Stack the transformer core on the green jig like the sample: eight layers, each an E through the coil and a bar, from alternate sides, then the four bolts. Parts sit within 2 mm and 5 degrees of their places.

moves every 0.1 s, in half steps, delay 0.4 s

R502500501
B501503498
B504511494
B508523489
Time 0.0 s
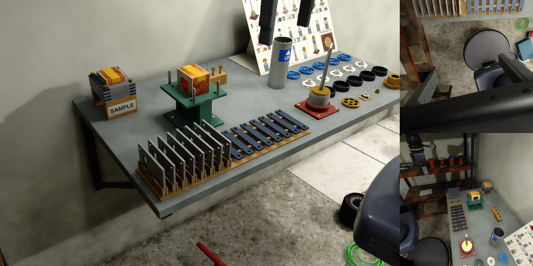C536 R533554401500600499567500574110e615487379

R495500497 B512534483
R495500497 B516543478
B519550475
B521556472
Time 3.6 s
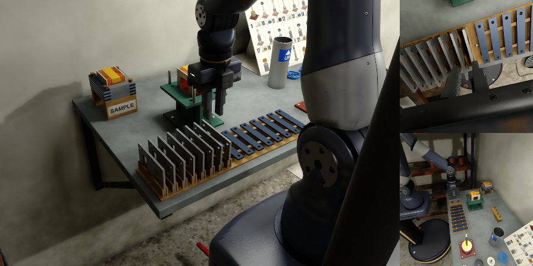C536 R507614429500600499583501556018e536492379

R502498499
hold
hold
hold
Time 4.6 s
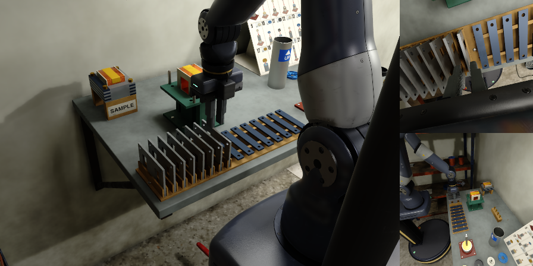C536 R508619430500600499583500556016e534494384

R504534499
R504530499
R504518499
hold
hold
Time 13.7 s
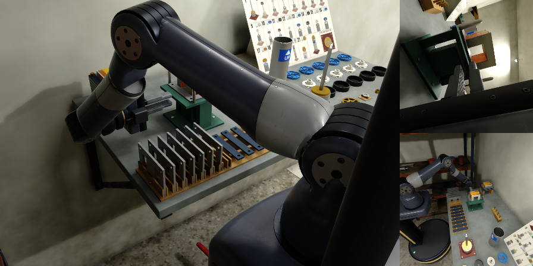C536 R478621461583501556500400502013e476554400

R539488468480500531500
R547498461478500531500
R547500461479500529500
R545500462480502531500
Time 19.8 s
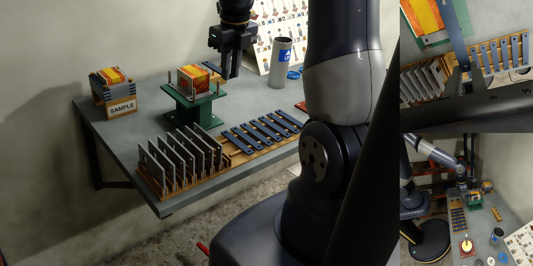C536 R515603460498600501583501556018e538497392

hold
hold
hold
hold
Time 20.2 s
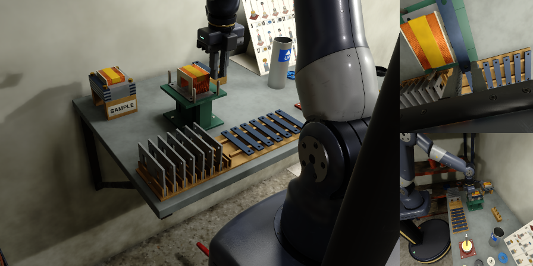C536 R510607467498600502583501556018e535501399

R497504503
R493510506
R495520504
R500530500498500499500
R500536500
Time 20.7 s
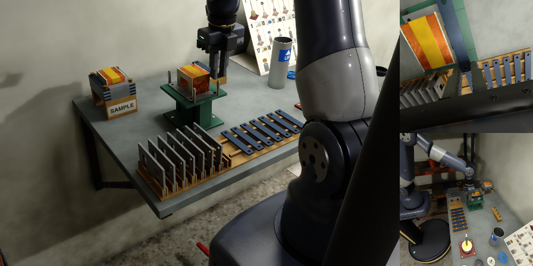C536 R510607467498600502583501556018e535501399

R500538500
R499528498498500499500
R499516498
R499506498
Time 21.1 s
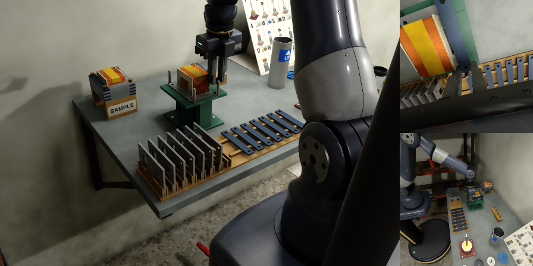C536 R509612468498600501583501556019e533503402

R499500498500500500510
R499500498499500498505
hold
hold
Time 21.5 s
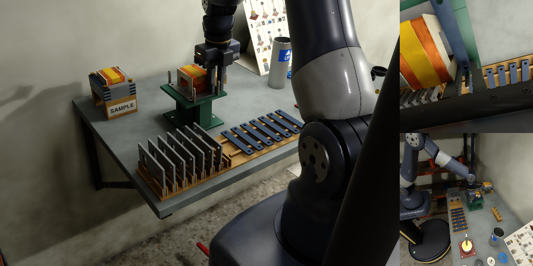C536 R509618468499600500583501556018e532506406

R501498498
hold
hold
hold
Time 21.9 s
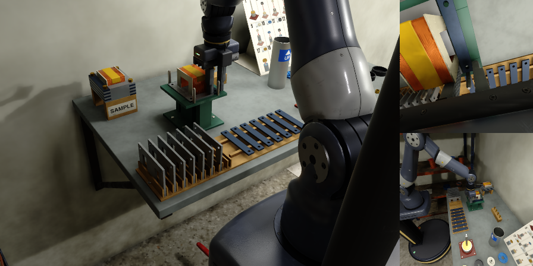C536 R509618468500600499583500556023e531506406

R503472497
R506446492
R517436472501500502500
R524444447503500503493
R512472419510502507500
R490504403518500511500
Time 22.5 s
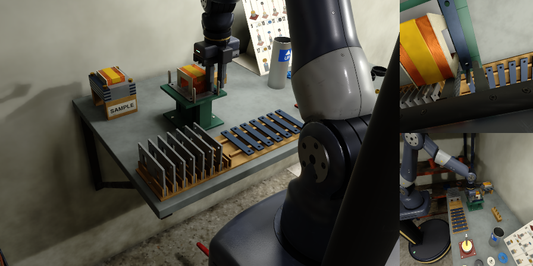C536 R509614468500600499583500556023e532505405

R476520397521500515500
R470526398521500515500
R469528401521500515500
R471530408521500515500
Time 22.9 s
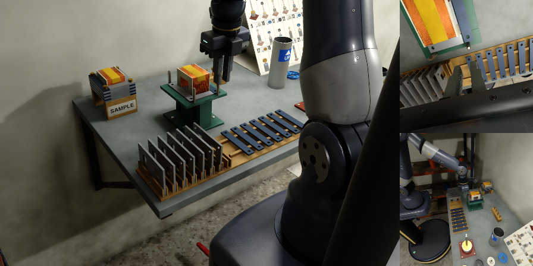C536 R512606455496600505583501555016e537496391

R481536435514500513500
R491540469506500507500
R497528490
hold
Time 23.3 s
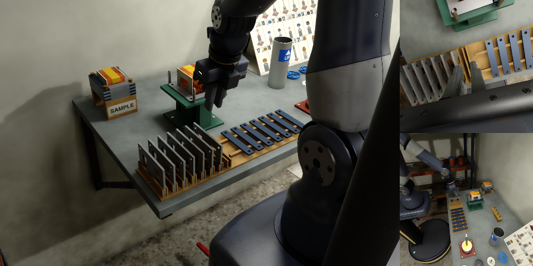C536 R505611433486597521583500556016e540490374

hold
hold
R501500502
hold
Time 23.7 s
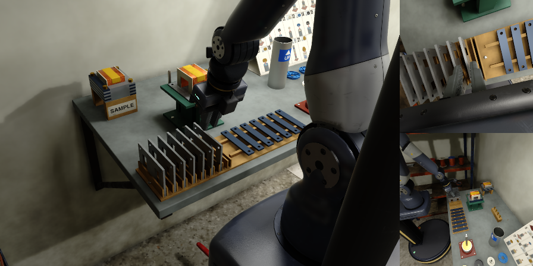C536 R503618426482595526583501555016e538490373

R500508500
R500524500
R502534499
R502536499
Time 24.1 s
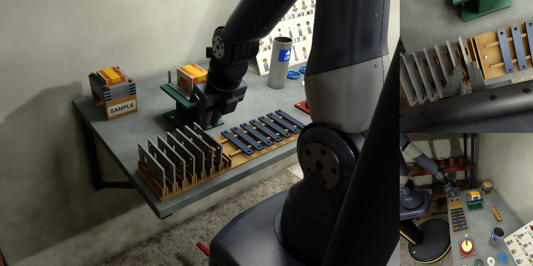C536 R503618426482595526583501555016e538490373

R502526499
R500512500
hold
hold
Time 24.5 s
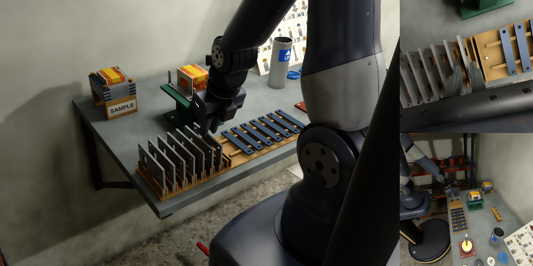C536 R503623426482595526583501555016e535492377

R502498499500500500484
hold
hold
hold
R502498499
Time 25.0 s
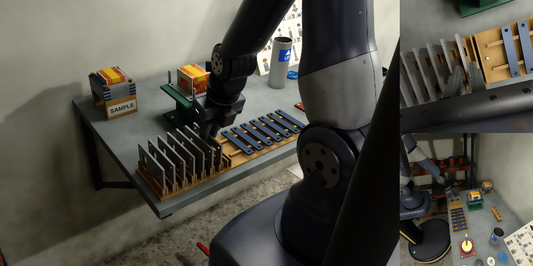C536 R503626426482595526583501555016e533493381

R502486499
R500468500
R501444502
R507432504501500502500
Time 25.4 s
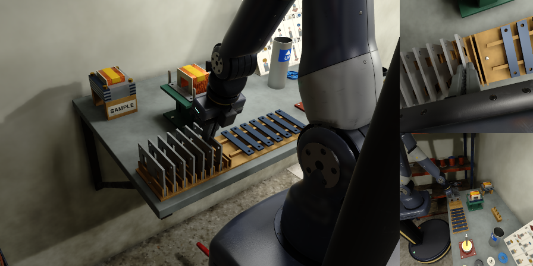C536 R503626426482595526583501555005e533493381

R528438519494500508500
R547456534488500516500
R558464548486500523500
R562462555484498525500
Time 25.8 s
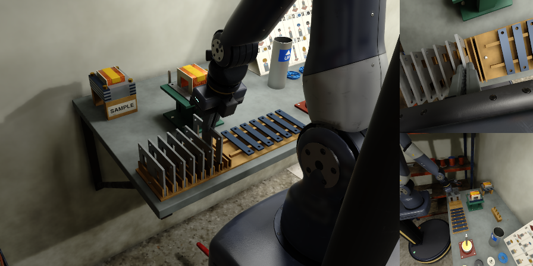C536 R503618427482595526583501555005e537491375

R562462563481498528500
R561466568480500531500
R557472567480500531500
R550476565479500529500
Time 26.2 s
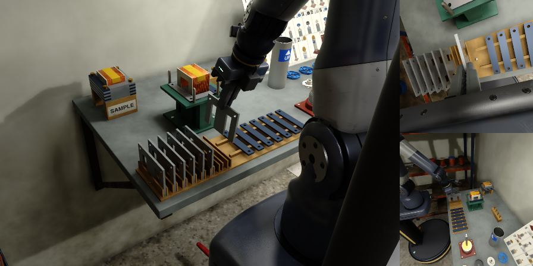C536 R514608435469594517582517554005e545489370

R539480564479500529500
R527484565480500531500
R510490562480502531500
R489496562480502531500
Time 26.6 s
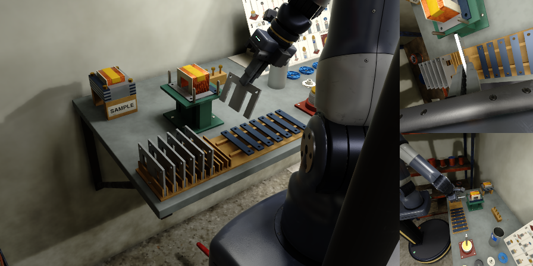C536 R526601449448585503575543550005e552492383

R476500559480500531500
R469502559480500531500
R469504559480500531500
R467504558480502531500
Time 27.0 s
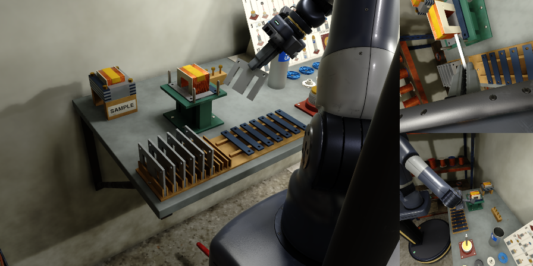C536 R530598465428569490560569540005e560504406

R470506553480502531500
R474508541480500531500
R479512529480500531500
R485516519480500531500
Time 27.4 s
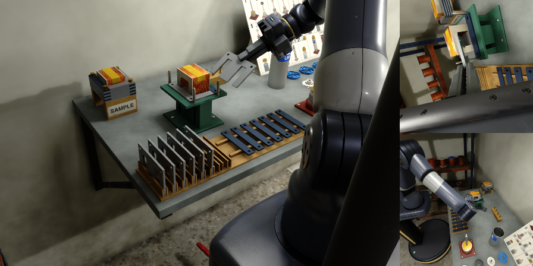C536 R524599477416551481544585530005e562515419

R487518512480502531500
R488520510480502531500
R490516507481500526500
R493512506487500520500
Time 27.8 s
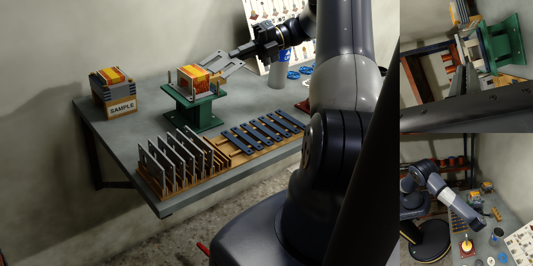C536 R519602485407527476524596516005e563532431

R497506503493500512500
hold
hold
hold
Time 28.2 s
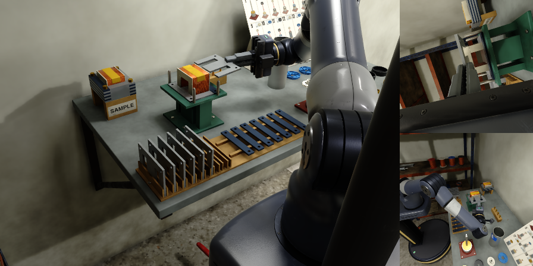C536 R516606488404504474504600501005e563547438

hold
hold
R499496496499500502500
hold
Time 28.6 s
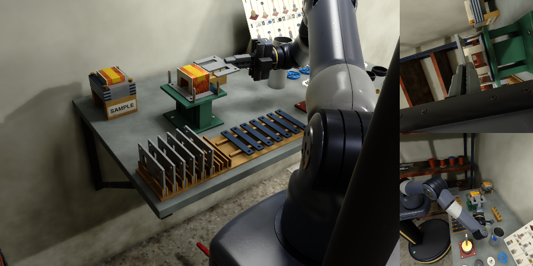C536 R516607488404500474500600500005e563551440

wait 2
R496502495
R494508493501502502500
R494522493
R496534495499500502500
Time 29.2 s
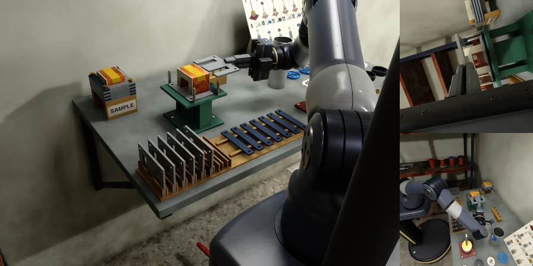C536 R516607488404499474500600499005e563551440

R499540496
R499536496
R494522493
R486504489
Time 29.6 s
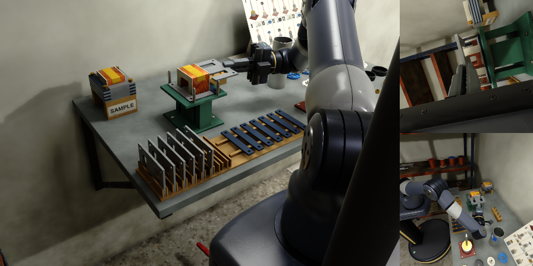C536 R515610487403499474499600499005e563552440

R478498483
R475496480
R478498483
R486500487
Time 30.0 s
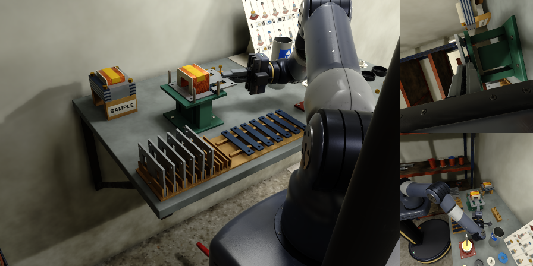C536 R514617486403498474498600499005e563558442

R492500494
hold
R499496498
hold
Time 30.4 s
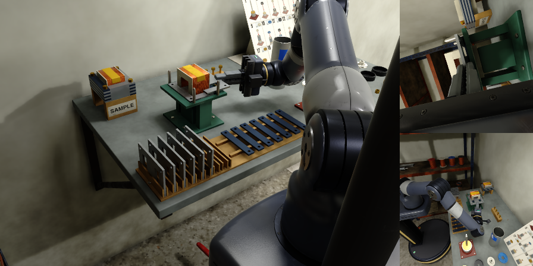C536 R509617483403498474499600499005e560555441

R499498498500500500510
R499498498500500500508
hold
hold
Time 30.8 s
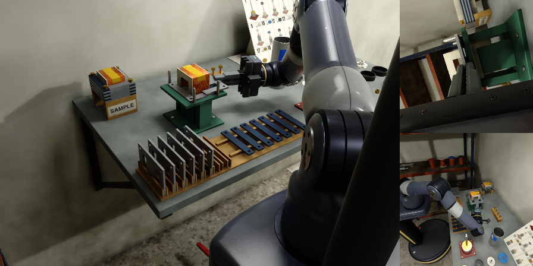C536 R509617483403498474499600499005e559555441

R504498499
R514500506
R525502516
R516510518502502499500
R496518514
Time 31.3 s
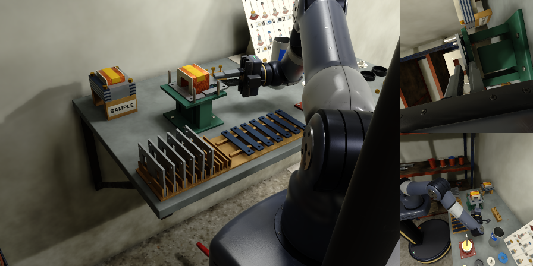C536 R509617483403498474499600499013e559555441

R479514500501502498500
R473504485
R470498477
R469500478
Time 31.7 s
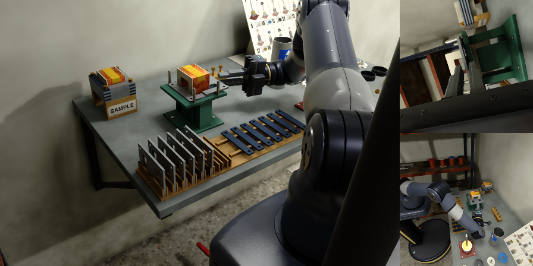C536 R512618486403499475499600499013e561558442

R477498484
R486496487
R493498492
hold
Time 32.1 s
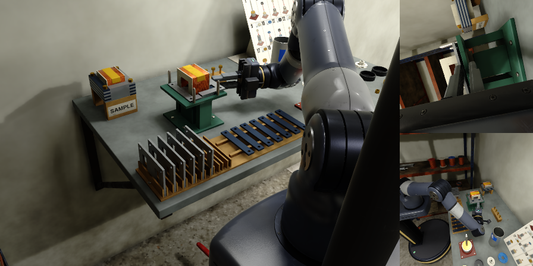C536 R507620484403500475500600500013e558557442

hold
R508500500
R523500506
R541498513
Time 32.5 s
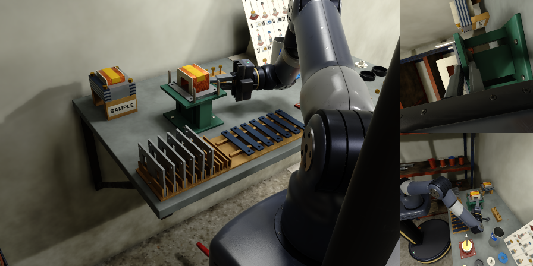C536 R503620482403500476500600500013e556555442

R550494515502500499500
R537468506509500487500
R517442495516500475517
R510436483520498469500
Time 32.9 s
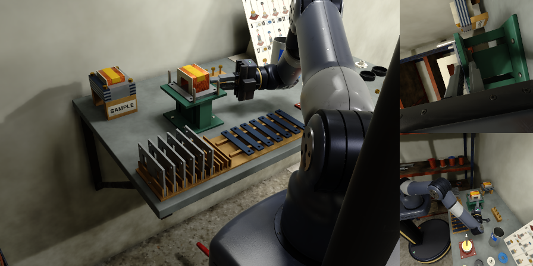C536 R508620484403500475500600499013e559557442

R509450474520498469500
R512470463520496467500
R517488451520494467500
R519498444518494468500
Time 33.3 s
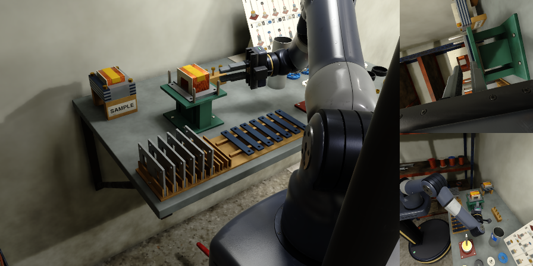C536 R513612484404513476512599507021e562548439

R519500444516494468500
R519502444515492466500
R519502444517492466500
R519502444518494468500
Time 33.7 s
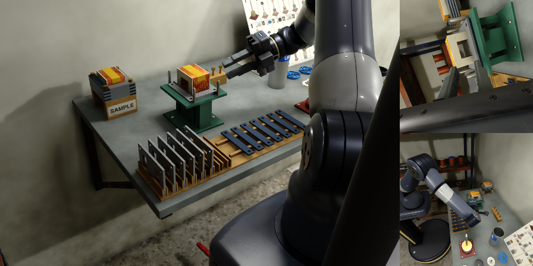C536 R516607476411539477535591522030e560528429

R520504446516494468500
R518512449515494466500
R514520448515494464500
R512528449513494465500
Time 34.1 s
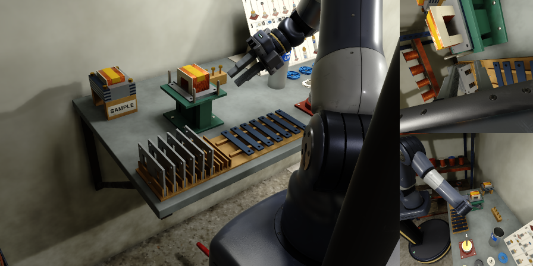C536 R520608464425563479554576535030e558513417

R508534450513496465500
R507538452513496465500
R506540450513496465500
R507540452513496465500
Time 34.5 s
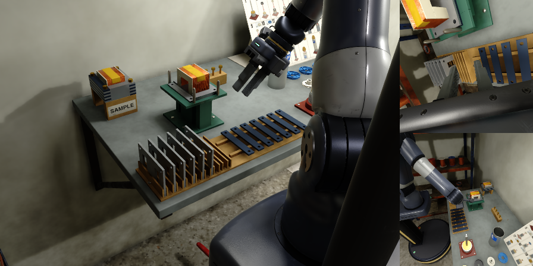C536 R524611452444581485570556545030e554503404

R509540452513496465500
R507540454513498465500
R508538456511498468500
R506528465509498474500
